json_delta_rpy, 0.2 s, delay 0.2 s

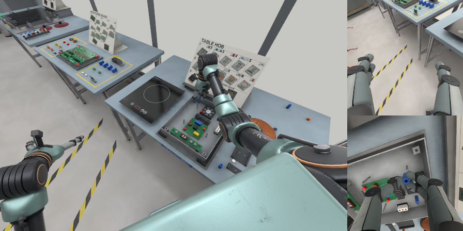R 593 -381 967, 0 1 -100, 27 -96 -1, 5, tips 0 -12 145, 12 10 146, -12 11 146. L 510 294 1066, 80 13 -59, -2 -97 -24, 126, tips 0 75 145, 12 -74 147, -12 -74 147. Base. Head -22 52. Camera 125 -28 1536, 57 -23 -79, -37 -93 0

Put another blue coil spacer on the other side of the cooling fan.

{"right": {"position": {"x": 0.1, "y": 0.2, "z": -0.9}, "grip": 0.00}}
